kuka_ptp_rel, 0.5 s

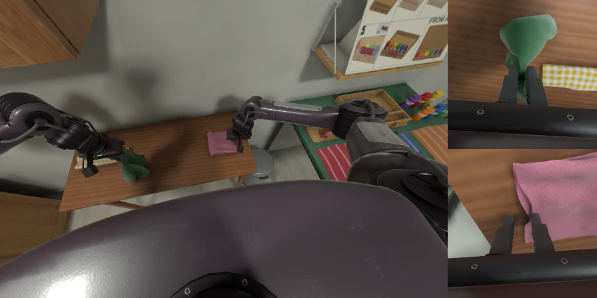R joints 59 40 -87 93 -61 -34 140, 491 -150 788, 25 1 -97, 13 99 5, 22. L joints 84 75 -93 117 -78 -9 132, 414 324 936, 11 0 -99, -1 100 0, 10. Torso joints 767. Base. Head -12 63. Camera 117 -11 1457, 44 -9 -89, -20 -98 0

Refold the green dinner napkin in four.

R: PTP_REL {A1 1.82, A2 2.50, A3 2.33, A4 4.19, A5 -5.00, A6 0.82, A7 2.92}
L: PTP_REL {A1 -1.12, A2 -9.66, A3 0.16, A4 -2.65, A5 1.49, A6 -0.11, A7 6.47}
L: GRIP(7.6)
